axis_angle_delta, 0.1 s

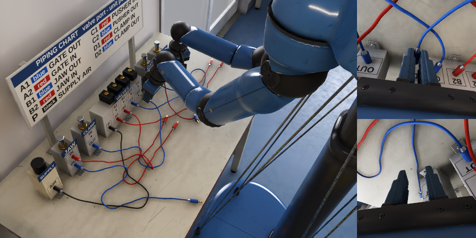R 562 -236 71, 17 -12 -98, 59 81 0, 34. L 578 -63 51, 33 0 -94, 0 100 0, 12. Base. Camera 42 733 1030, 29 -59 -76, -87 -49 4

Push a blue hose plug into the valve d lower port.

right position: 0.0 0.0 0.0
left position: 0.3 0.0 0.0; rotation: -0.02 1.00 0.00 5.0; gripper: 0.7
base: 0.0 0.0 0.0
